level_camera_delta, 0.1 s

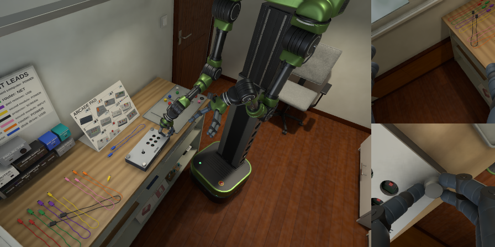R -53 1122 976, 1 100 0, 94 -1 34, 16, tips 0 -18 145, 12 15 145, -12 16 145. L 108 662 632, -61 53 -59, -49 34 81, 126, tips 0 75 145, 12 -75 147, -12 -74 146. Base. Camera 1184, 5 72 70, 100 -7 0

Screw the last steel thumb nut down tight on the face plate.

R500500501500565501485t500515494i500493497m500491497 L500500500500500500500t500499500i500500500m500500500 B500500500
